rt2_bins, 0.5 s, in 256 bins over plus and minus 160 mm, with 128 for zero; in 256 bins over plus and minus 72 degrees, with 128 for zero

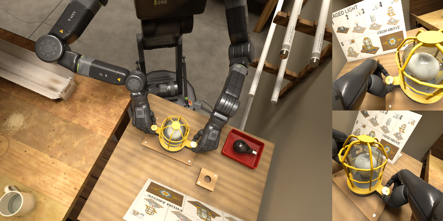R 472 -136 51, 10 33 -94, 96 -29 0, 9, tips 15 30 124, 17 64 125, 6 44 70, -10 40 62, -21 39 55. L 568 17 50, -10 -33 -94, -96 29 0, 9, tips 15 -30 124, 15 -64 125, 7 -44 70, -10 -40 62, -21 -40 56. Base. Camera 789 -173 947, -39 10 -91, 16 99 4

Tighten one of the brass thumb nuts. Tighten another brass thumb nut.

0 127 128 128 128 128 95 255 129 128 128 129 127 127 128 128 125 128 129 125 127 129 125 129 128 128 128 128 95 255 128 129 128 128 128 128 128 128 124 128 128 126 127 127 125 128 128 128
